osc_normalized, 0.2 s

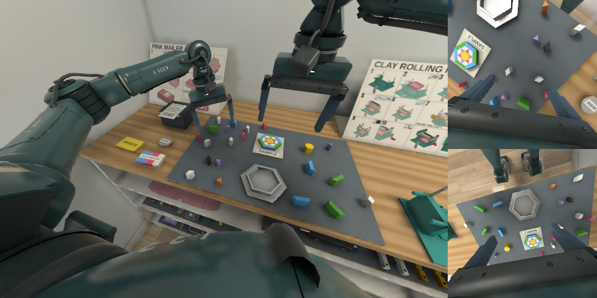R 416 -18 232, 0 0 -100, 0 100 0, 110. L 512 199 112, -8 -24 -97, -41 89 -19, 110. Base. Camera 106 27 417, 67 23 -70, 33 -94 0

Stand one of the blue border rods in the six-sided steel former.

[0.000, 0.000, 0.000, 0.000, 0.000, 0.000, -1.00, 0.074, -0.070, 0.021, 0.154, -0.049, -0.017, -1.00, 0.000, 0.000, 0.000]
